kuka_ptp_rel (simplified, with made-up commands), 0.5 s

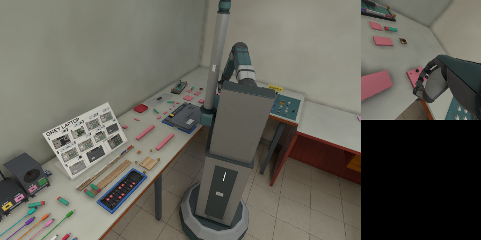R joints -16 64 82 -4 0, 693 198 889, 0 0 -100, 96 28 1, 4, tips 18 33 106, 19 59 108, 7 45 62. Torso joints 771. Base. Camera -998 52 1737, 78 23 -58, 32 -95 5

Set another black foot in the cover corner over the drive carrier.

PTP_REL {A1 -8.05, A2 -7.71, A3 18.79, A4 -11.01, A5 0.31}
GRIP(0.5)
